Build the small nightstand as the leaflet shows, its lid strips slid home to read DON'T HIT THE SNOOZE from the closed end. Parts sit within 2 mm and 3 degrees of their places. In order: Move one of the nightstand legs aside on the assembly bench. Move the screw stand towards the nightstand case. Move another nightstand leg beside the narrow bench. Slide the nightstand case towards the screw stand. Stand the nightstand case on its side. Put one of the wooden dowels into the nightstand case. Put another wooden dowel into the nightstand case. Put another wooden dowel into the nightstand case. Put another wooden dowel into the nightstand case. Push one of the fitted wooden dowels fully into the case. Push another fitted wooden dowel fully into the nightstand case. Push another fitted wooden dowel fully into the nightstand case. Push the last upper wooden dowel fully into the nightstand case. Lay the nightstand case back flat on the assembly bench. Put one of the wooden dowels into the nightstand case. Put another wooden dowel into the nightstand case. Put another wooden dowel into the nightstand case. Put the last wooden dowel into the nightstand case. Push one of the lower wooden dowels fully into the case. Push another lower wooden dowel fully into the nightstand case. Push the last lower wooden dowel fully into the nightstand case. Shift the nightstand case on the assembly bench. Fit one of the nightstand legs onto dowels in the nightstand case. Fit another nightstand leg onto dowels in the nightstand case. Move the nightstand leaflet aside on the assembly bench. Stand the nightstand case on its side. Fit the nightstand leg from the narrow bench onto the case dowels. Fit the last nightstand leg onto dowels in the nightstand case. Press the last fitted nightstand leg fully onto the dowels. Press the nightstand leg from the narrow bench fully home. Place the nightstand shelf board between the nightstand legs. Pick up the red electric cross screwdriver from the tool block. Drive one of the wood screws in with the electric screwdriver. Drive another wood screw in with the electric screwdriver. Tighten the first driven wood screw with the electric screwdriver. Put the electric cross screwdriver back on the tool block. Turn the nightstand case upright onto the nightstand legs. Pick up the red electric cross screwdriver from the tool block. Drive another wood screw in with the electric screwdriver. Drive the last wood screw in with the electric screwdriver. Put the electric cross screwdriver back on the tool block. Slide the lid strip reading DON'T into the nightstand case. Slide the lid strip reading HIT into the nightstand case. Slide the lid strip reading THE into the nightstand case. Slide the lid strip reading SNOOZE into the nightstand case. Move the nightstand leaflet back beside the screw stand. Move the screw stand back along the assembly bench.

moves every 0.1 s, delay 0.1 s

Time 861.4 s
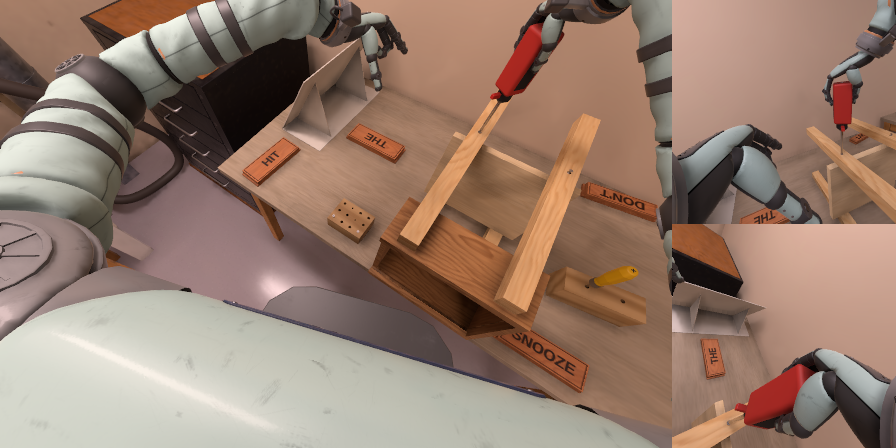C564 R581572366497600502510498599033t496518602i517561605m504567605e604564282 L523576368557579478447515417060t513510603i513412604m505464562e420559328 E515562

hold
hold
hold
hold
hold
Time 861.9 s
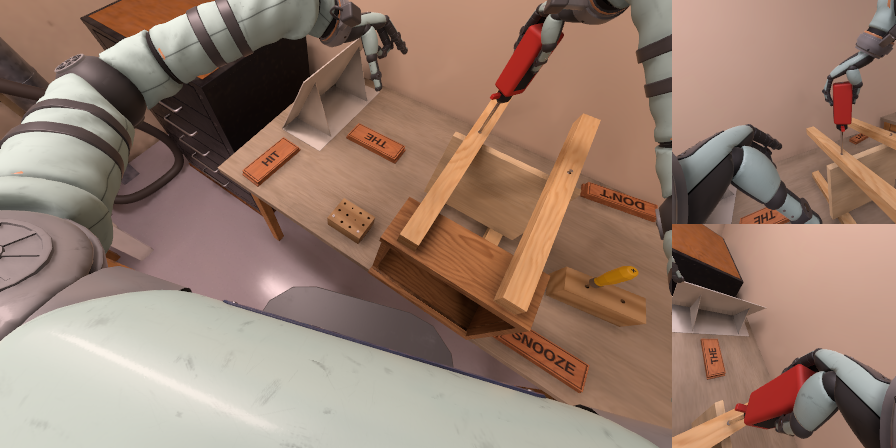C564 R581572366497600502510498600032t495518602i517561605m504567605e604565282 L523576368557579478447515417060t513510603i513412604m505464562e421560328 E515562

hold
R502509498
hold
hold
hold
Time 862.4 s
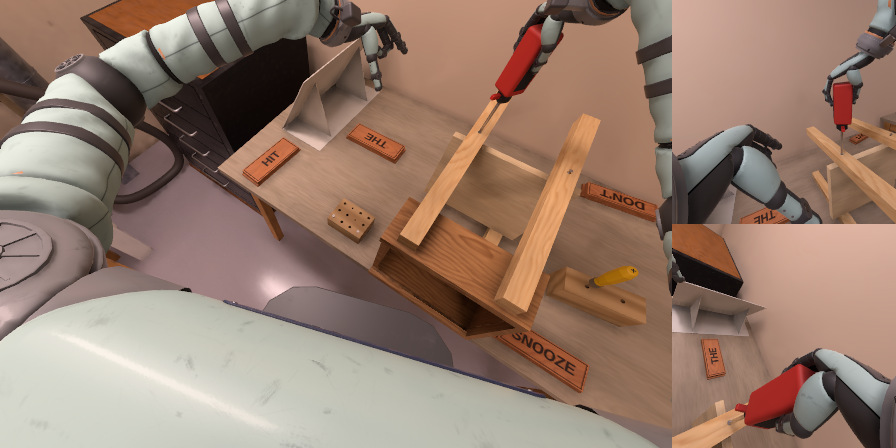C564 R581572366496600502510498600032t495518602i518561605m504567605e604565282 L524576368557579478447515417060t513510603i513412604m505464562e421559328 E515562

hold
hold
R502509499
hold
hold
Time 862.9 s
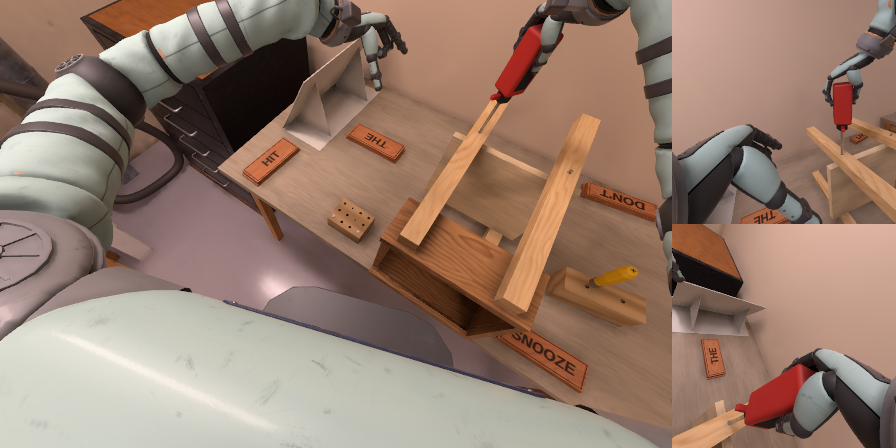C564 R581572366496600502510498600032t495518602i518561605m504567605e604565282 L524576368557579478447515417060t513510603i513412604m505464562e421559328 E515562

hold
hold
hold
R503509499
hold
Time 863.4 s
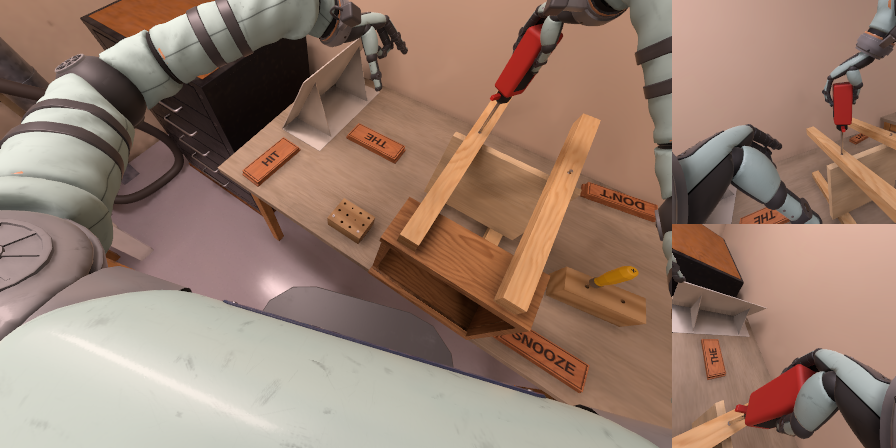C564 R581572366496600502510498600032t495519601i518560604m504567605e604565282 L524576368557579478447515417060t513510603i513412604m505464562e421559328 E515562

hold
hold
hold
hold
hold
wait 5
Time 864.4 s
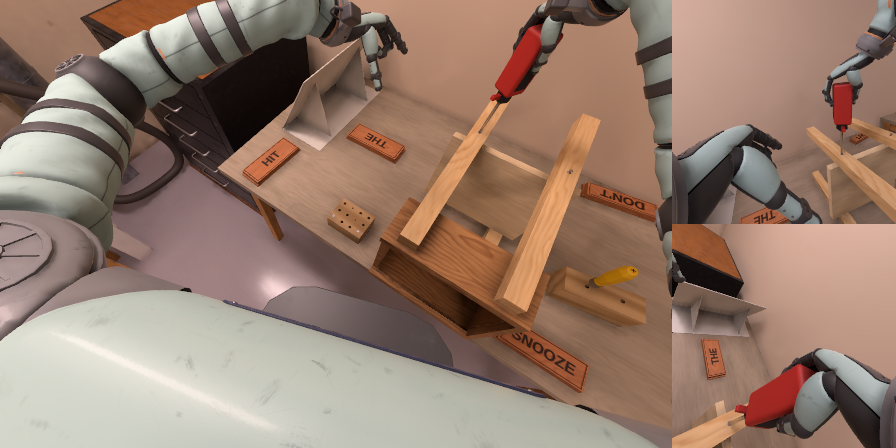C564 R581572366496600502509498600032t494519601i518560604m504567605e604565282 L524576368557579478447515417060t513510603i513412604m505464562e421560328 E515562

hold
hold
hold
hold
hold
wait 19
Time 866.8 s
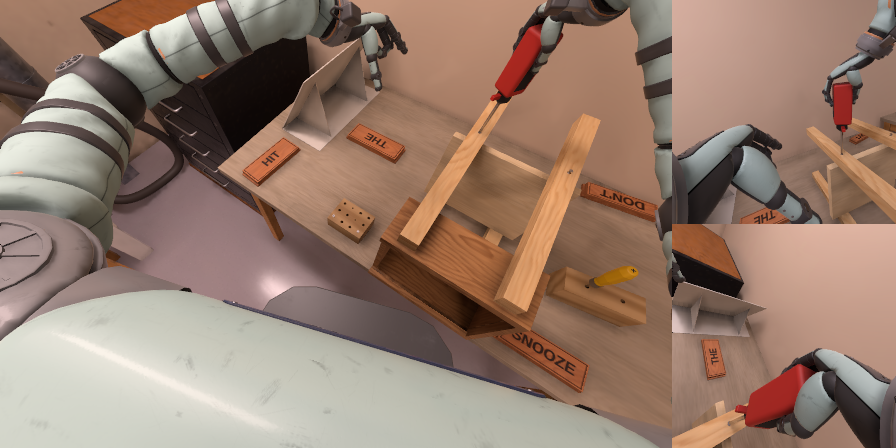C564 R581572366496600502509498600032t494519601i518560604m504567605e604565282 L524576368557579478447515417060t513510603i513412604m505464562e421559328 E515562

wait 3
R502500499
R501490499
R500481498
R498477497t515542481m501483495
R497482496 L499497496500500500500
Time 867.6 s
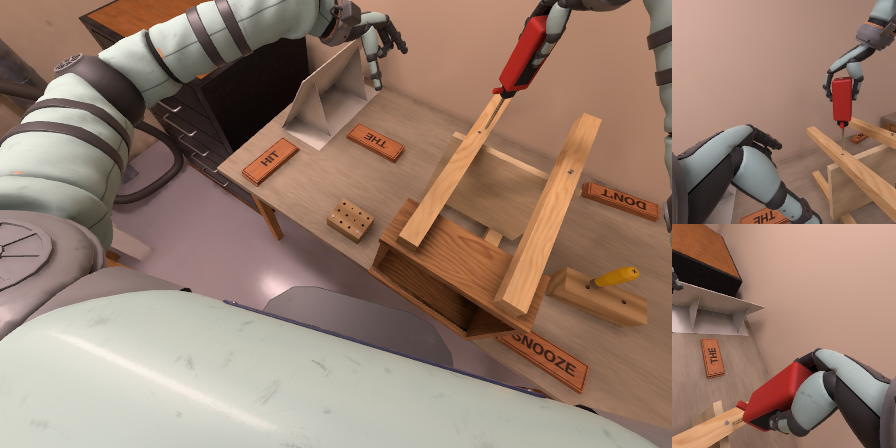C564 R580567365496600501511500599035t503516604i517562605m503566605e603562282 L523576367557579478447515417060t513510603i513412604m505464562e419559326 E515562

Rt510543481i500473490 L498498497
hold
hold
Rt511542481
hold
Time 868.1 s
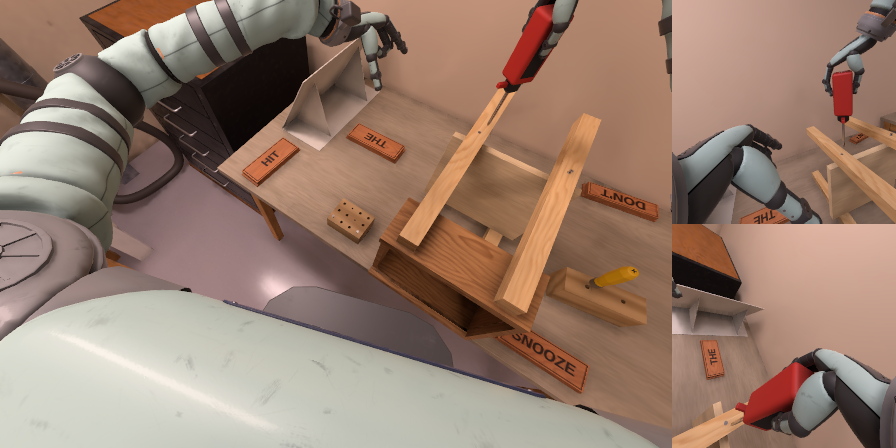C564 R580565365497600500511500599033t499518603i518561605m505566605e603559283 L523576367557579478447515417060t513510603i513412604m505464562e420559327 E515562

R500498499
R500498499
Rt518540484m499482495
hold
hold
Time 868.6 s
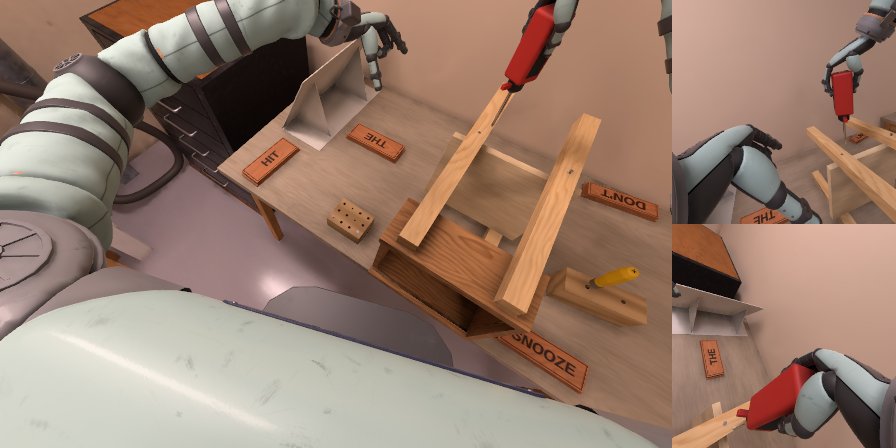C564 R580565365497600500511500599031t493519601i519560605m505567605e603559283 L523576367557579478447515417060t513510603i513412604m505464562e420559327 E515562

hold
hold
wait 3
R499497497
hold
hold
